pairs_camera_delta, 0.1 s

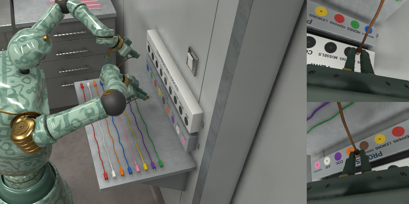R -42 -27 1660, 68 41 61, -10 -77 63, 13. L -85 -226 1744, 59 28 75, -48 -62 62, 13. Base. Camera 1269, 5 -72 -69

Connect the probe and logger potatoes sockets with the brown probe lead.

R: position x=+32 y=+17 z=+33 rotation rx=+1.2 ry=-5.5 rz=-5.2 grip=-13 | L: position x=+22 y=+4 z=+11 rotation rx=-0.4 ry=+5.6 rz=+5.3 grip=-13 | base forward=+0 left=+0 turn_left=+0.0
